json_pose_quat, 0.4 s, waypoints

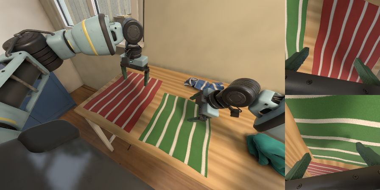R 581 -40 873, 24 39 -89, -94 -14 -31, 110. L 539 257 973, 0 0 -100, 0 100 0, 110. Base. Head 28 44. Camera 207 39 1252, 63 34 -70, 47 -88 0
{"right": {"position": [0.581, -0.040, 0.873], "rotation": [0.235, -0.755, 0.611, 0.033], "gripper": 0.110}, "left": {"position": [0.539, 0.257, 0.973], "rotation": [0.001, 0.000, -1.000, 0.000], "gripper": 0.110}, "base": [0.000, 0.000, 0.000], "head": [0.489, 0.770]}

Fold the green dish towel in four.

{"right": {"position": [0.543, -0.121, 0.891], "rotation": [0.014, -0.710, 0.704, 0.002]}, "left": {"position": [0.539, 0.257, 0.974]}}
